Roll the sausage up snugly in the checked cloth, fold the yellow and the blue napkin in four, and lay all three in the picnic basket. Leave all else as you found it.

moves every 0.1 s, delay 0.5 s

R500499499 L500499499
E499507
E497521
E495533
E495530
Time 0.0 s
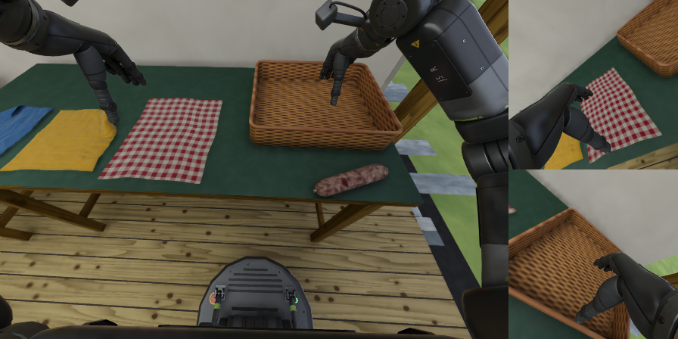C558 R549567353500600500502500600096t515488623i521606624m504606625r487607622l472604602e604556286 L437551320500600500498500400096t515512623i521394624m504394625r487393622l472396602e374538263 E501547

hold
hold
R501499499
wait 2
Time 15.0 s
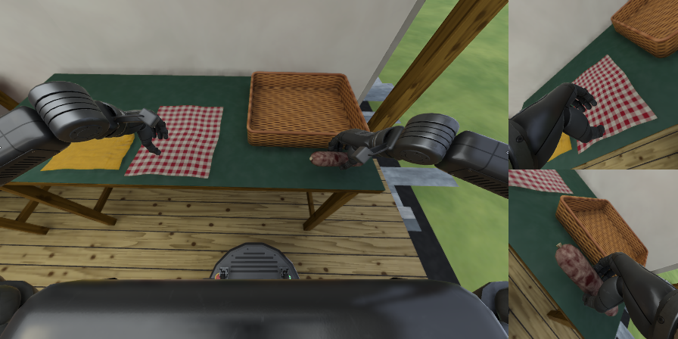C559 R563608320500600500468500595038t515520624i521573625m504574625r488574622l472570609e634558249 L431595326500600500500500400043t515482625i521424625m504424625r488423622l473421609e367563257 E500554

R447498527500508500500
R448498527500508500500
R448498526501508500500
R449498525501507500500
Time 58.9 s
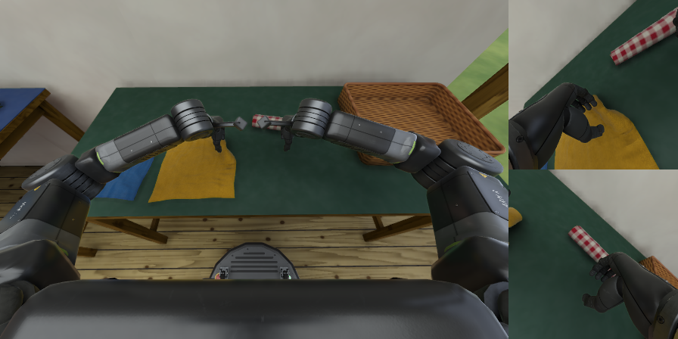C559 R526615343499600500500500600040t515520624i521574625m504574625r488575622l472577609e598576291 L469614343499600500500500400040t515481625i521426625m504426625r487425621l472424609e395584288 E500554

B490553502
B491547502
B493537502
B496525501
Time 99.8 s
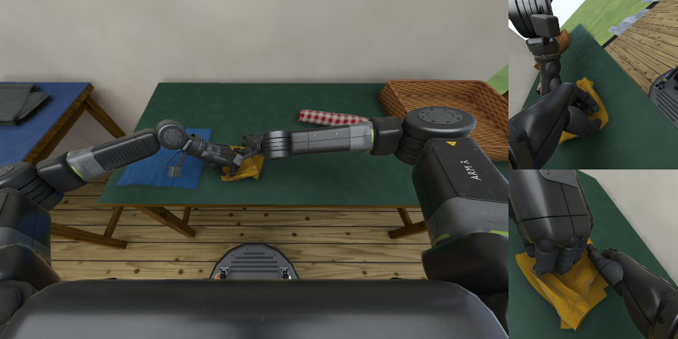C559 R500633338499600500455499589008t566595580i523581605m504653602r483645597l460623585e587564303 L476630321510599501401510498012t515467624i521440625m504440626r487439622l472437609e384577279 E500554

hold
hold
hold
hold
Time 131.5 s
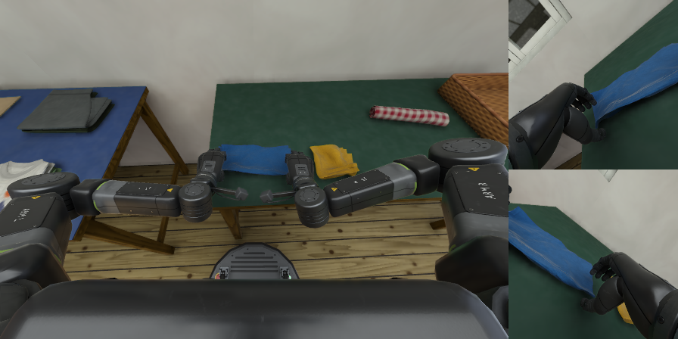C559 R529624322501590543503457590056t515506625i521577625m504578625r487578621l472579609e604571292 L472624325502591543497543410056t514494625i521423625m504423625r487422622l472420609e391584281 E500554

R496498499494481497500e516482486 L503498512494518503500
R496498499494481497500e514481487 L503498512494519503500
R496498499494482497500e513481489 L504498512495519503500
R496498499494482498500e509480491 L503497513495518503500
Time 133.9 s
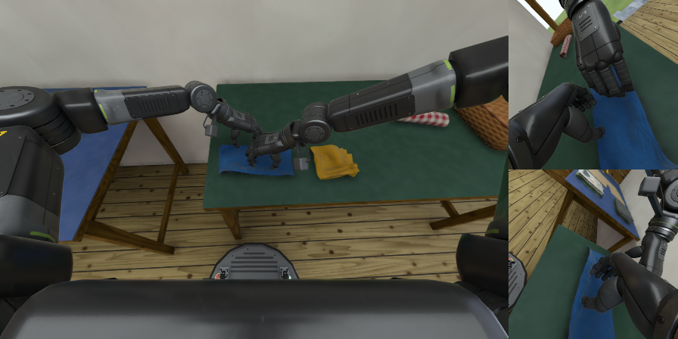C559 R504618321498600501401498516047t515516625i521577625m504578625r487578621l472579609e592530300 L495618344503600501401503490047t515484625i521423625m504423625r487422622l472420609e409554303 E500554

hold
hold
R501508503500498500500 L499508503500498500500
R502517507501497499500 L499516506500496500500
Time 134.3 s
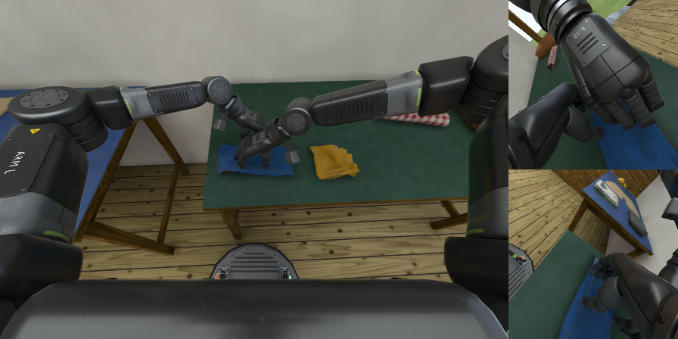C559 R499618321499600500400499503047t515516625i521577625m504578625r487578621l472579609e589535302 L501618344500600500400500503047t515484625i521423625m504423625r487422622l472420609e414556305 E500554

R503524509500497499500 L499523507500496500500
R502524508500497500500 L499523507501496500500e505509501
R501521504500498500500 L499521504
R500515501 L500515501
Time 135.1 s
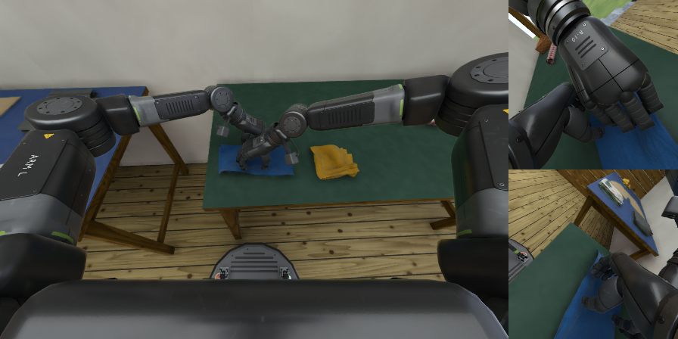C559 R500628325500600500400500498047t515516625i521577625m504578625r487578621l472579609e589545303 L500627347500600500400500497047t515484625i521423625m504423625r487422622l472420609e415560305 E500554

Rt501504499i500499500r500495500l500496500 Lt501499499
R501505499t501508499i500497500m500499500r500494500l500495500
Rt501512499i500495500m500498500
Rt500509499m500498500r500497500l500497500
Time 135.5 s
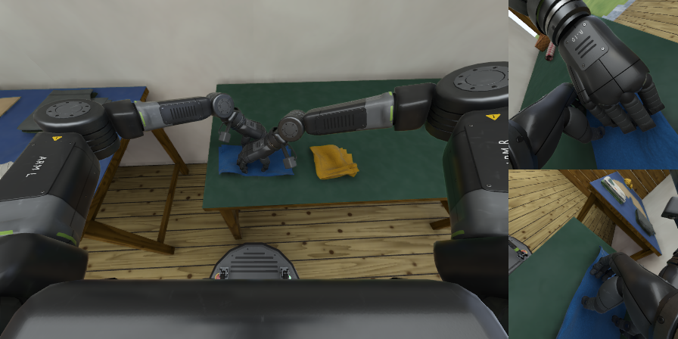C559 R500631326500600500400500498047t515515625i521577625m504577625r487578621l472579609e587546305 L500631348501600501400501497047t515484625i521423625m504423625r487422622l472420609e416562306 E500554

Rt500505500m500498500r500497500l500497500
Rt500501500m500498500r500497500l500497500 Lt501498500
Rt500499500r500497500l500497500
Rm500498500 Lt501498501
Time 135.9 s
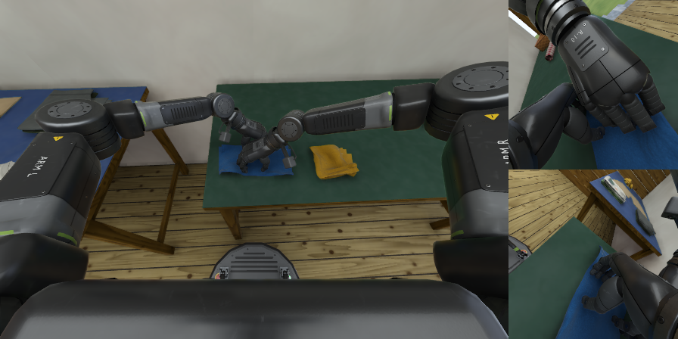C559 R500631326500600500400500498041t515520624i521575625m504576625r487573621l472575609e588546305 L500631348501600501400501497046t515484624i521423625m504423625r487422622l472420609e416562306 E500554

Li499500500
Rt501503500i500497500m500498500 Lt500496500i500504500m500503500r500504500l500505500
R502504499t501514498i500491499m500496500 Lt500495500i500505500m500505500r500505500l500506500
Rt503526493i500485497m500493499r500499500l500499500 L499504499i500505500r500505500l500506500
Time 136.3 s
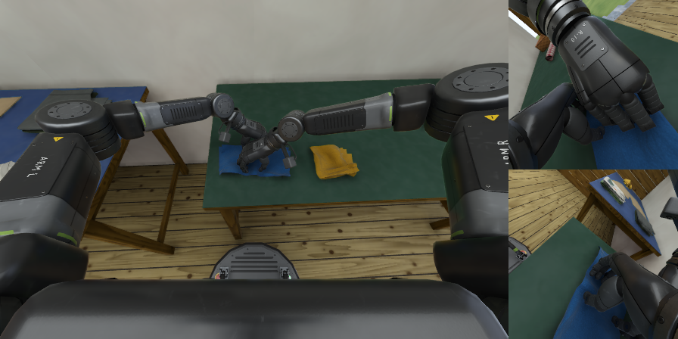C559 R499631326500600500400500498035t515524623i521573625m504574625r487570621l472572609e588547304 L500631348501600501400501497046t515484624i521423625m504423625r487422622l472420609e416562306 E500554

Rt503528490i500483496m500491498r500498500l500498500 Lt500495500i500505500m500504500r500505500l500506500
Rt503522491i500486496m500491498r500495500l500495500 Li500505500m500504500r500505500l500506500
Ri499487497m500492499r500494500l501494500 Lt500496500i500504500m500504500r500505500l500505500
R501503498t503512495m500494499r500495500l501495500 Lt501495500i500504500m500504500r500505500l500505500
Rt503512495i499487496m500494499r500496500l500496500 L500503499i500504500m500504500r500505500l500505500
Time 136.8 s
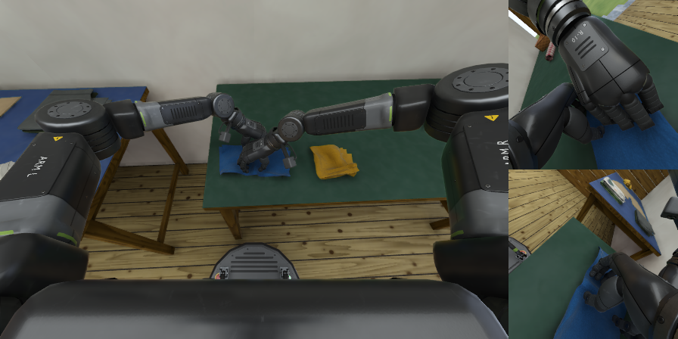C559 R499631326499600500400499498024t515530623i521569624m504570624r487569621l472571609e588547304 L500631348501600501400501497041t515482624i521426625m504426625r487426622l472425609e416562306 E500554

R501504498t503514494i500487496m500494499r500496500l500496500 Lt501495500i500504500m500504500r500505500l500505500
Rt503515493i500486495m500493498r500496500l500496500 Lt500495500i500504500m500504500r500505500l500505500
L499504499t500494500i500504500m500504500r500505500l500505500
Rt503516493i499485495m500492498r500498500l500498500 Lt500494500i500504501m500504501r500505500l500505500
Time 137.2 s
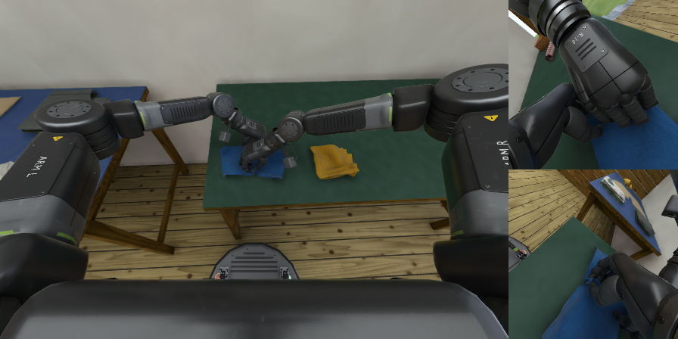C559 R500631326500600500400500498000t515546618i521560623m504561623r487563621l472565609e588547304 L500631348500600500400500497033t514480624i521433625m504431625r487432622l472432609e416562306 E500554

Lt500494500i500504500m500504501r500505500l500505500
R502504498t503517492r500498500l500499500 Lt501494500i500505500m500504500r500506500l501505500
Rt504518492i499484494m501491497l500498500 Lt500494500i500506500m500505500r500506500l501505500
Rr500498500 Lt501493500i500505500m500505500r500506500l500505500
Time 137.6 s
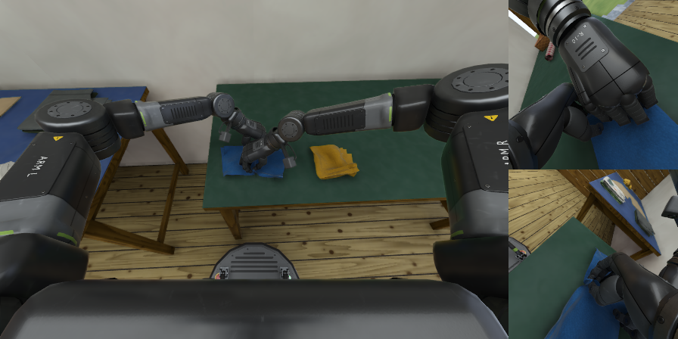C559 R499631326499600500400499498000t515546619i521559624m504561624r487558621l472560609e588547304 L500630348500600501400500497025t515476625i521437625m504436625r487438622l472438609e416562306 E500554

R502504498t504519491i499483494 Lt500493500i500506500m500505500r500506500l500505500
Rr500498500l500499500 Lt500492499i500507499m500505500r500505500l500505500
R501504498i500482493m500490496l500499500 Lt500492499i500507499m500505500
Rt504520490i500482493l500498500 Lt500497499i500506498m500505500
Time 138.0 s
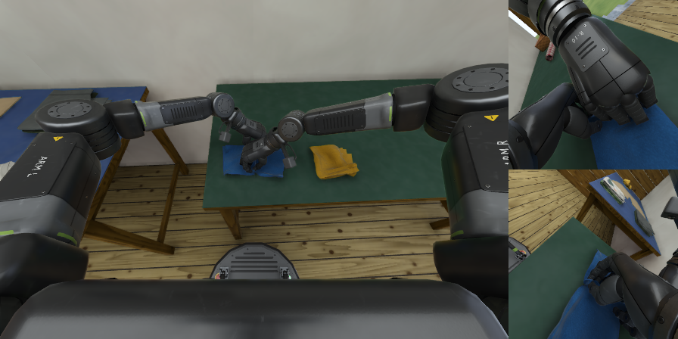C559 R499631326499600501400499498000t515546619i521559625m504560625r487556621l472559609e588547304 L500630348501600501400501497014t515471625i521442626m504441625r487445622l472444609e416562306 E500554

L499504498i499502499m500505500
Rm501490496r500499500 Lt501492498i499504499m500501499
Lt502477493i499509496m500504497
R501504498 Lt504466486i498515493m500506496
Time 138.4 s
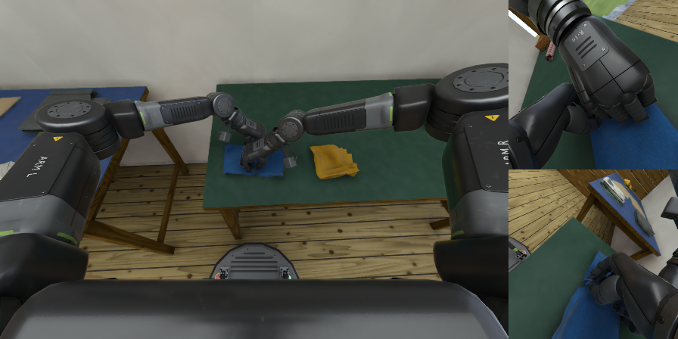C559 R499631326499600501400499498000t515546620i520559625m504560625r487555621l472557609e588547304 L500630348501600501400501497004t515466625i522448626m504447626r487452622l472450609e416562306 E500554

Lt505461482i497520491m500509495
L499504499
hold
Lm502510495
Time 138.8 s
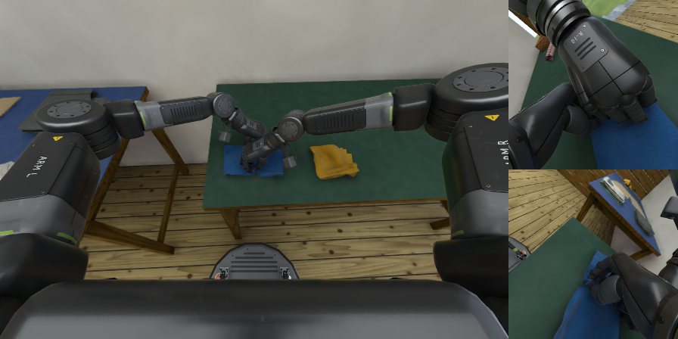C559 R499631326499600501400499498000t515546620i522559625m504560625r487554622l472555609e588547304 L500630348501600501400501497002t514467625i521451625m504450625r487453622l472451609e416562306 E500554

hold
Ri498482493
hold
hold
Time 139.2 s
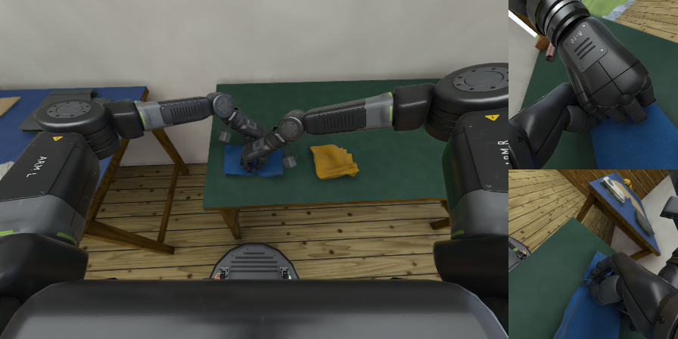C559 R499631326499600501400499498000t516546620i522559625m504559625r487554622l472555609e588547304 L500630348501600500400501497000t514464625i522451625m503449625r487453622l472451609e416562306 E500554

Rt504521490m500490496r500499500
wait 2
Ri500481492m501489495r501498500l500499500
Rt504521489i500480492
R501502498 L498503499
R499498497 L496498499
R497492497t503522489 L495491499
R494483498 L493483499
R492477498 L492477499
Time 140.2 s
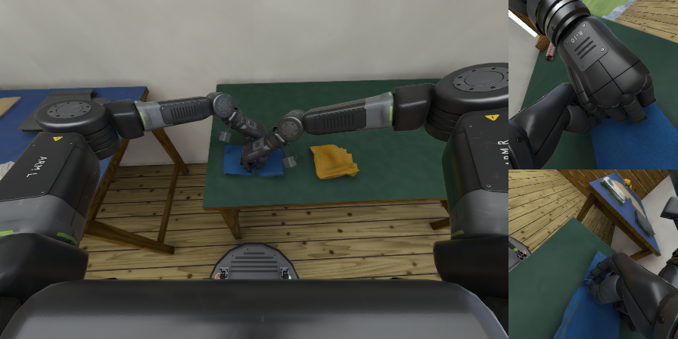C559 R499630326499600501400499498000t516546621i523559626m504559625r488553622l472554609e588546304 L500630348501600501400501497000t515464625i522450625m504448626r487453622l472451609e416562306 E500554

R491476498m500488495l500499500 L490477498
R489477498e493485501 L488477498
R484475498r500498499 L484475499
R479472498t503523488 L479471500e483484493
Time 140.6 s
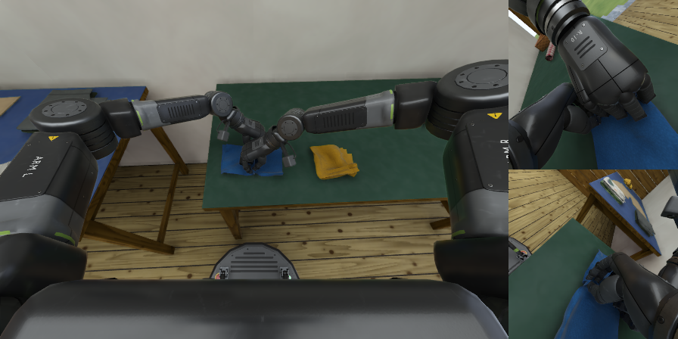C559 R498628325500600500400500498000t517546621i524559626m504560626r488553622l472554609e587544304 L499627347500600500400500497000t515464625i522450626m504448626r487453622l472451609e414560304 E500554

R475470498m501488495 L476470499e482483492
R474470498 L474471498
R474470498 L474470498
R475471498i496480492 L474470499
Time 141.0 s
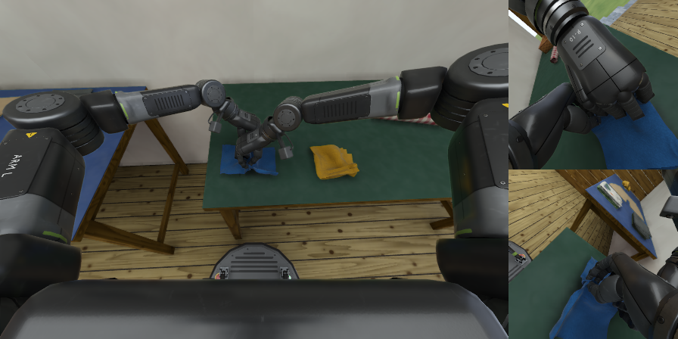C559 R494618325500600500400500498000t516545621i524559626m503559626r488553622l472553609e584538304 L494618347501600500400501497000t515464625i522450626m504448626r487453622l472451609e409556303 E500554

R474470498e478484501 L474470499
R476472498 L476472499
R481477498t503524487i494482492m501488494r500498500l500499500 L481477499
R488484499t504523488m501490495 L488484499
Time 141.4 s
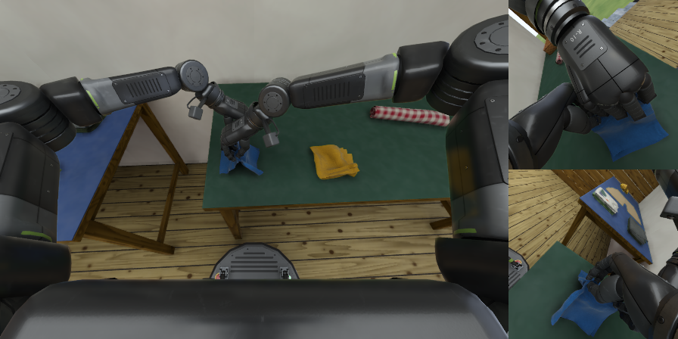C559 R484606325500600500400500498000t516545621i524559626m504559626r488552622l472553609e578532305 L484607347501600501400501497000t515464625i522450626m504448626r487453622l472451609e401550299 E500554

R495492499 L495492499
Ri496483492
R501499499i497482492
Rm501489495
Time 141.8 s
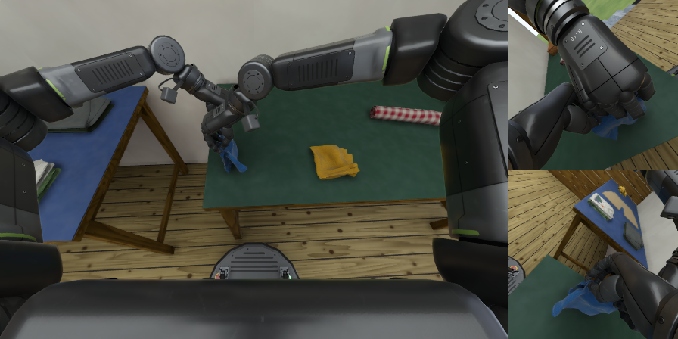C559 R474596324501600500400501498000t515547621i525555625m504556625r488552622l472553609e570526306 L475596346501600501400501497000t515464625i522450626m504448626r487453622l472451609e396546295 E500554

hold
hold
R501499498r500499499l501499500
L502499498
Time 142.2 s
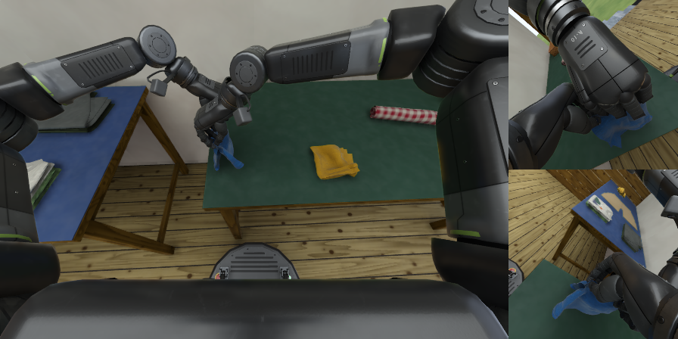C559 R473594324500600500400500498000t512547621i519556625m504557626r487551622l472552609e569526306 L473594346501600500400501497000t515464625i522450626m504448626r487453622l472451609e395545294 E500554

R502499498
Rr500499500
hold
hold
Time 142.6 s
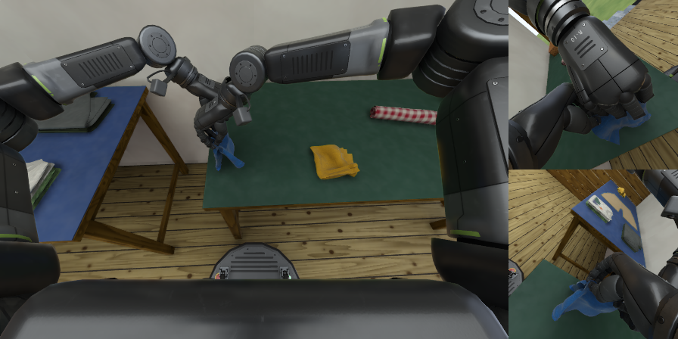C559 R473594324500600500400500498000t514547621i523556626m504557626r487551622l472552609e569526306 L473594346501600500400501497000t515464625i522450626m504448626r487453622l472451609e395545294 E500554

hold
hold
hold
hold
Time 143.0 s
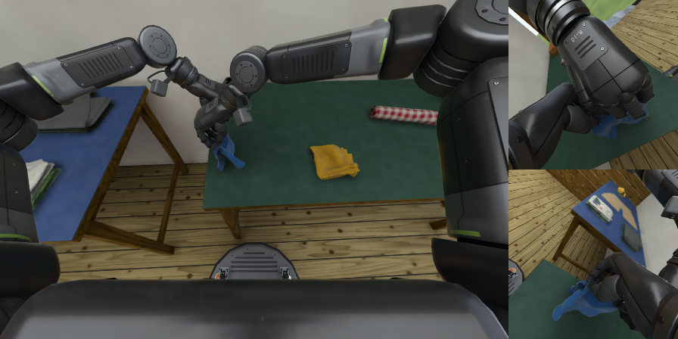C559 R473594324500600500400500498000t514547621i523556626m504557626r487551622l473551609e569525306 L473594346501600500400501497000t515464625i522450626m504448626r487453622l472451609e395545294 E500554

hold
hold
hold
hold
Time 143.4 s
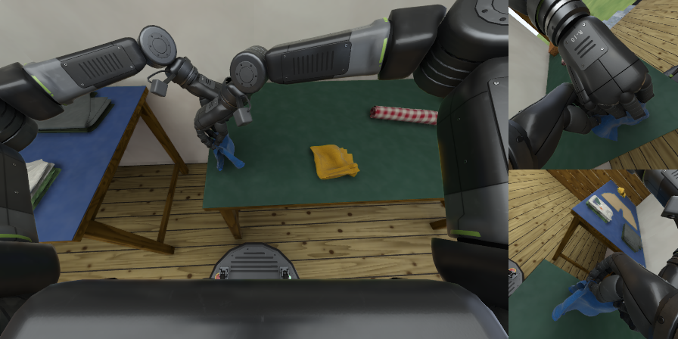C559 R473594324500600500400500498000t514547621i523556626m504557626r487550622l473551609e569525306 L473594346501600500400501497000t515464625i522450626m504448626r487453622l472451609e395545294 E500554

hold
hold
hold
hold
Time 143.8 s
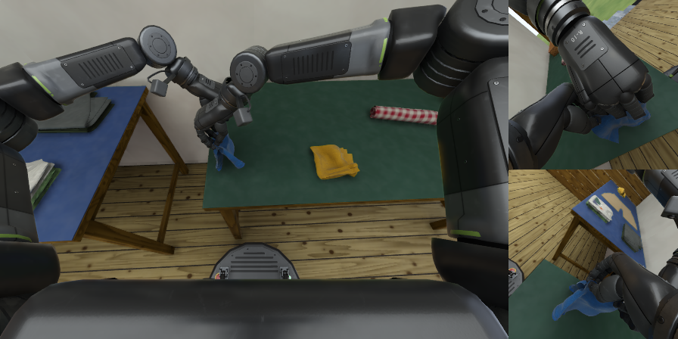C559 R473594324500600500400500498000t514547621i523556626m504557626r487550622l473551609e569525306 L473594346501600500400501497000t515464625i522450626m504448626r487453622l472451609e395545294 E500554

hold
hold
hold
R508502499500500501500 L508502499500500502500e506497504
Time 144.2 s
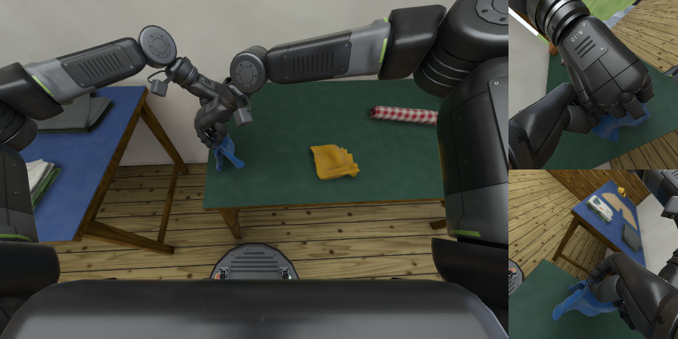C559 R473594324500600500400500498000t514547621i523556626m504557626r487550622l473551609e569525306 L473594346501600500400501497000t515464625i522450626m504448626r487453622l472451609e395545294 E500554

R516506499500500503500 L516506500500500503500e513496509
R525510500500500504500 L526510500500500504500e520496513
R530513501500500505500 L531513501500500504500
R532514500500500505500 L532514500500500505500
R532515500500500506500 L532515500501500505500
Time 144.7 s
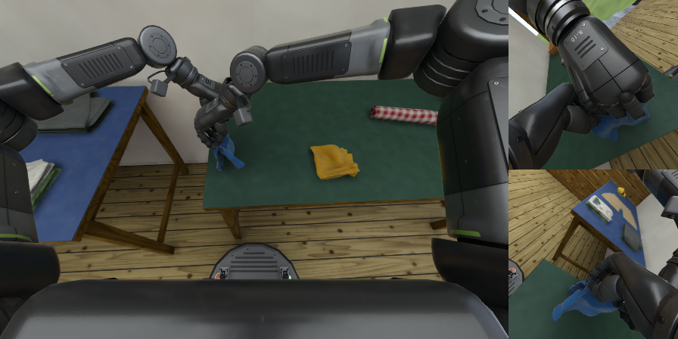C559 R473594324500600500400500498000t514547621i523556626m504557626r487550622l473551609e570526306 L473594346500600500400500497000t515464625i522450626m504448626r487453622l472451609e395545294 E500554

R531514500501500505500e532519491 L532514500501500505500
R530515500500500505500e532520489 L531515500500500505500
R528518500500500506500e531524488 L529517500500500506500
R527520500500500507500e529529487 L527519500500500506500
